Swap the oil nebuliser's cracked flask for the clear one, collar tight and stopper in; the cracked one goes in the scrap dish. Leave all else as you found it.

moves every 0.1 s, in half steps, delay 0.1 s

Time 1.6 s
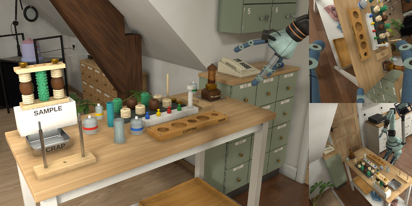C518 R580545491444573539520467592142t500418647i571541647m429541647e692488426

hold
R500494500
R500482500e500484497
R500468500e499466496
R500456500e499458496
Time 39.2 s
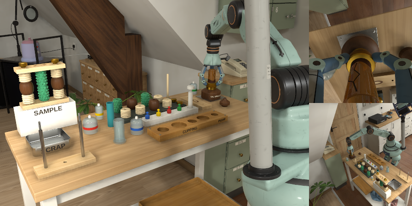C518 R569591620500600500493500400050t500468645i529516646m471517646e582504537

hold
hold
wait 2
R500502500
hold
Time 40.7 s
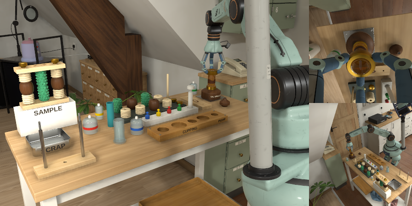C518 R570568619500600500493500400050t500468645i529517646m471517646e583497533

R561486444500524500500
R569526439500526500500
R564552442500526500500
R551576454498524501500
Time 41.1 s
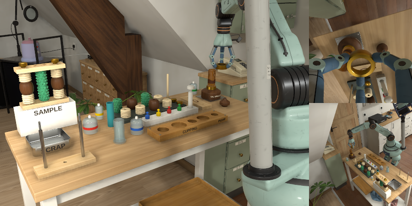C518 R583570608500600501476501403050t500468645i529517646m471517646e588484523

R537590466497522500500
R525592480499520498500
R515588487500518500500
R509582491500514500500
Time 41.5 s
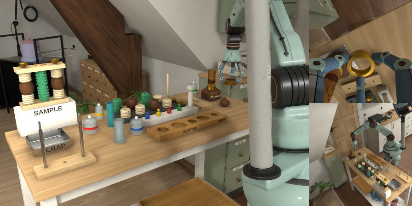C518 R590589602500600500461500408050t500468645i529517646m471517646e590487525

R505568497502510499500
R502560499502508499500
R500546500500504500500
R500534500m540480475
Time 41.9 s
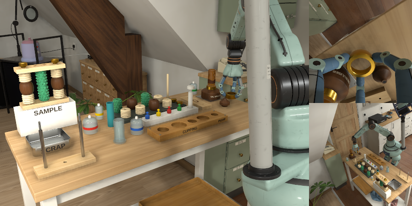C518 R591604601500600500454500411050t500468645i529517646m471517646e590492530

R500522500
R499512498
hold
hold
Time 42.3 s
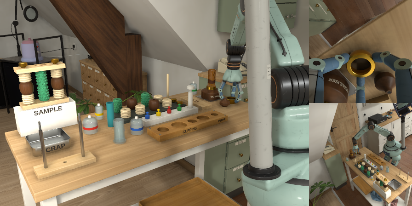C518 R591607601500600500454500411050t500468645i529517646m471517646e590493531

R500506500
Rt500523491i469483484m531483484
R500504500t500508498i488494497m512494497
R500502500t500499500i501500500m499500500
R500500500t500497500i502501500m498501500
R500498500t500496500i503502500m497502500
R500484500500502500500
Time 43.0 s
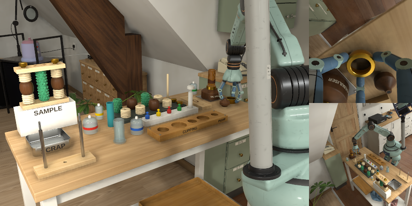C518 R591607601500600500454500411057t500464646i532518646m468518646e590493531

R500468500502504499500
R500464500504512499500t500498500i502501500m498501500
R499468498506524501500
R500466500508532501500t500498500
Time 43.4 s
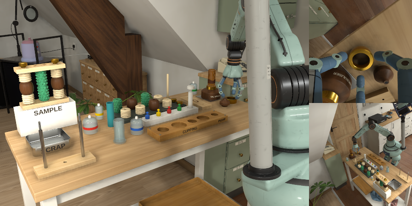C518 R591600601500600503445502416062t500462646i534519646m466520646e590488527

R500464500508536501500
R498462501510536503500
R497464502510536503500t500499500
R496464501510538503500t500499500
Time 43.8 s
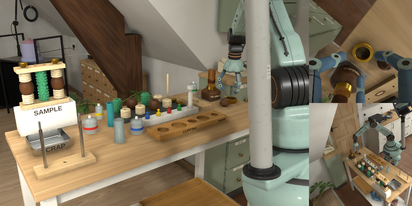C518 R591592601500599510425506435063t500460646i534520646m466520646e590483521

R494462502510536503500t500500501
R495462503510536503500t500500501
R493464505510536503500
R492464506511536505500
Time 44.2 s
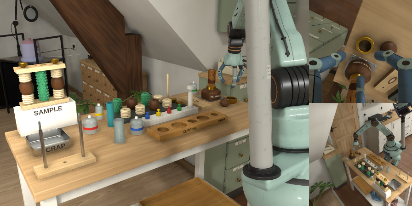C518 R589584602501598517409508458063t500460647i534520646m466520646e589478516

R490464507511536505500
R487464509511536505500
R485464510511536505500
R484466512510536507500
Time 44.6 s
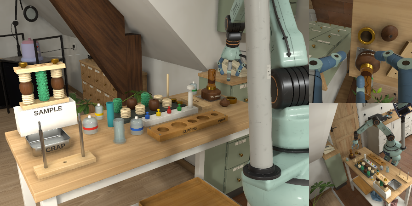C518 R587576604503597525401507485063t500460647i534520646m466520646e588475511

R480466517511536509500
R472466522515532511500
R465464530516530513500
R458470534519528516500
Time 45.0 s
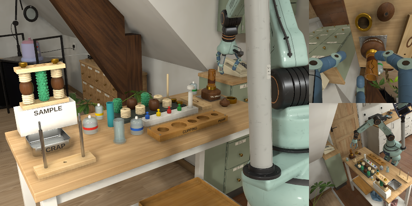C518 R581568609503594534401499511064t500460647i534520646m466520646e586473509

R455482537517528517500
R455494534516528518500
R457506533517526520500
R473522521513522518500
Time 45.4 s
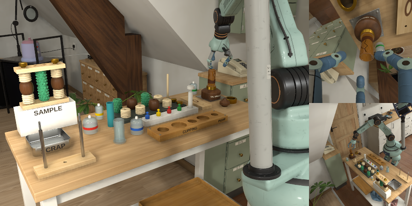C518 R571566617498589545406483530064t500460647i534520646m466520646e584475510

R486536512509520516500
R496544505
R498550501
R500542500
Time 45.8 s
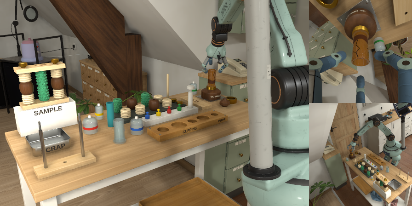C518 R569575619496587549411475537064t500460647i534520646m466520646e583477514

R500530500
R500518497
hold
R500498500
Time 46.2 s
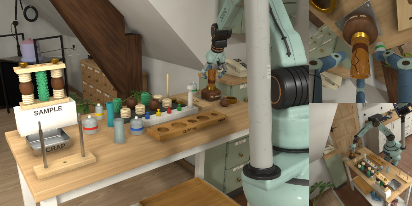C518 R569580618496587549410476537064t500460647i534520646m466520646e583479515

hold
Rt500506500i495497500m505497500
Rt500512500i490494500m510494500
Rt500512500i490494500m510494500
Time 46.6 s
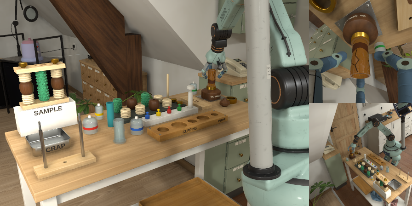C518 R569579619496587549410476537053t500466647i530517646m470517646e583479515

Rt500513500i490494500m510494500
Rt500511500i490494500m499500500
Rt500501499i498499500m502499499
Rt500503498i497498498m508495497
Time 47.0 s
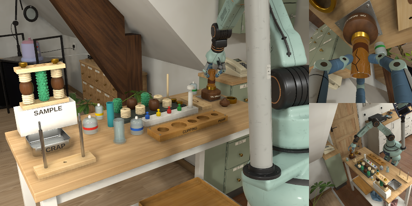C518 R569579618496587549410476537039t500475648i522513647m472516647e583478515

Rt500505497i495496497m512492496
R500500500i495497497m510494497
R500488500m508495497
R500474500i494497497
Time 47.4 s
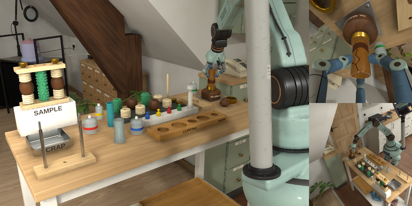C518 R569579618496587548410476537037t500475647i522513646m476515646e583478515

R499460498
R495450496
R480440482500496500500t500507497i493497497m508494497
R460438467500492500500t500508497i492497497m509494497
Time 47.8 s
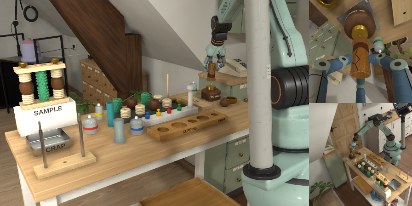C518 R568568617496587549410475536037t500475647i522512646m476514646e583475510

R440452450500486500500i491496496m510493496
R426472440497480500500t500508497
R418486436497478500500
R417496434497476500500i491496497
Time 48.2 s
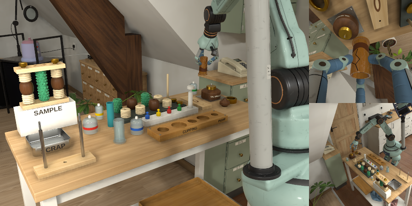C518 R552561605490588547406476524036t500475646i522513645m476514646e581469499

R418500433497476500500
R417500431498474501500
R418500433498474501500
R418500433497474500500
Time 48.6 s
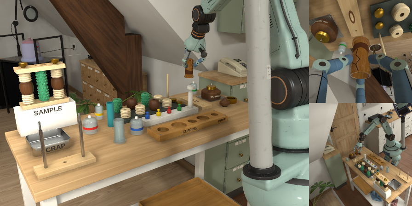C518 R534561589482588544403477506036t500475646i522513646m476514646e579466492

R417500434497472500500
R415500432497472500500
R415498432497472500500
R415498432498472501500
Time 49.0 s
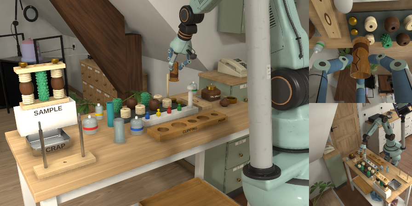C518 R516561575474589538403478487036t500475646i522513646m476514646e577465488

R417500434498472501500
R418500433497472500500
R418500433497470500500
R417500434500470500500
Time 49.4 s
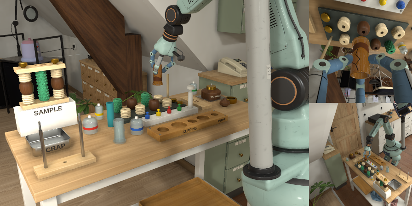C518 R497561560468590531408478467036t500475646i522513646m476514646e573465486

R417500434500472500500
R417500434497472500500i492495497
R415500432497472500500
R417500434497474500500
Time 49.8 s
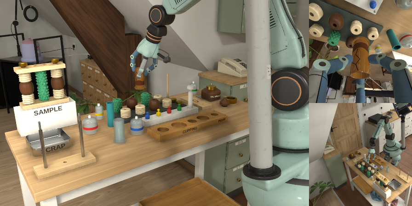C518 R479561545463590523417479448036t500475646i522512646m476514646e567467486

R417500434497474500500
R417498434500474500500
R417498434500474500500
R417500431500476500500
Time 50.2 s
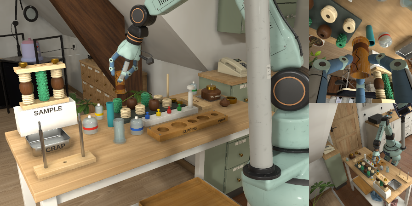C518 R461561530460591515428480433036t500475646i522512646m476514646e558471485

R415500432498476501500
R415500432497476500500
R417498434499478498500
R417500434500480500500
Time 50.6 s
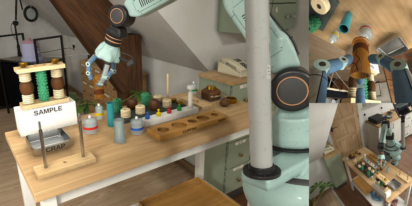C518 R442561515460591507440480422036t500475646i522512646m476514646e546477484

R417500434500480500500
R415500432500480500500
R417502434500480500500
R417506434500482500500
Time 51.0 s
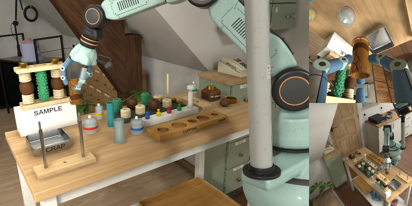C518 R424561500460592501453481414036t500475646i522512646m476514646e533488481

R419518435500484500500
R427530442498486501500
R440544454498488501500
R454554466500492500500
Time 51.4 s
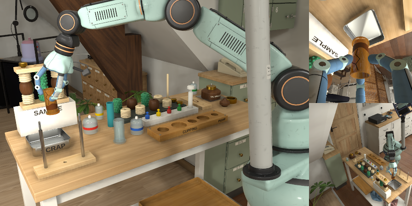C518 R408568487461592497462481409036t500475646i522512646m476514646e519504476

R471556479500496500500
R484552487
R495540496
R500530500
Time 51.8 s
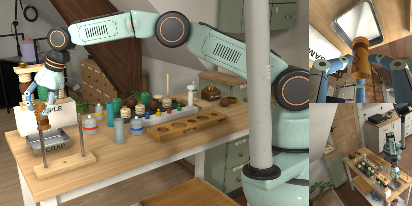C518 R404579484461592496464481409036t500475646i522512646m476514646e514512475

R500518500
hold
hold
hold
R503520500500500503500
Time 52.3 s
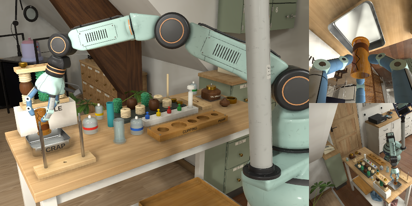C518 R404581483461592496464481409036t500475646i522512646m476514646e514513475

R506542501500500507500
R506548501500500507500
R503546500
R500538500
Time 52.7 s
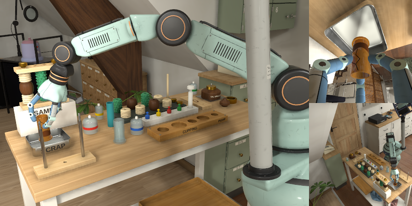C518 R405590484458590496465479409036t500475646i522512646m476514646e515512476

R500528500
R502514499
hold
R500504500500500500500
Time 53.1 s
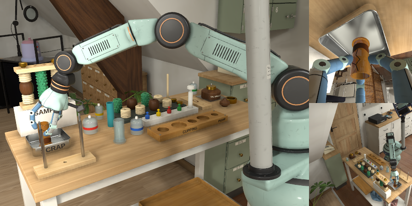C518 R405594484457590496465479409036t500475646i522513646m476514646e514513476

hold
Rt500506498i494495498m507496498
R501502502t500502499i498498499m503499499
R500500500t500499500i501500500m499500500
R500498500t500497500i503502500m498501500
R500494500t500495500i504503500m496502500
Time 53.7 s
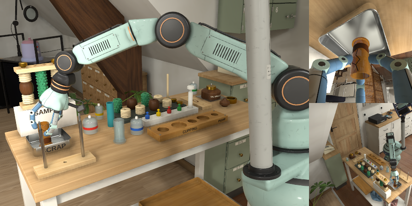C518 R405594484457590496465479409040t500473646i523514646m474515646e514513476

R500482500t500486500i512507500m489507500
R500466500500498500500t500488500i510505500m491505500
R500444500501496502500m495503500
R506428501503494500500i503501500
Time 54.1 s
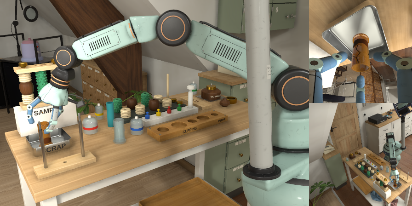C518 R405587484457590496466479408063t500461646i533519646m465520646e516510476

R527424503508484501500i501501501
R553430506514474502500
R580450509517468503500
R597478512517470500500
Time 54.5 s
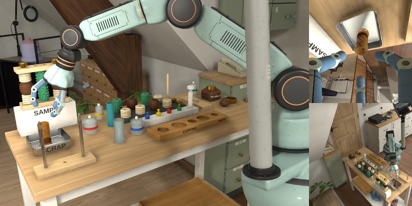C518 R415573485456590496483488402064t500460646i535520647m465520646e526493476

R604494515517472500500
R605498514517470500500
R607500513519470499500
R608502514519472499500
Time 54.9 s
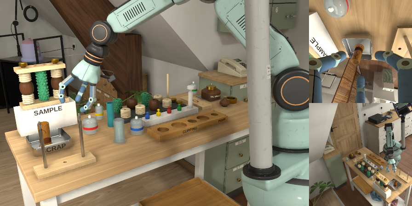C518 R438571488455589499505501400064t500460646i535520647m465520646e544477477

R605502514519474499500
R600502513518476497500
R590502510515478497500
R580502509513480498500
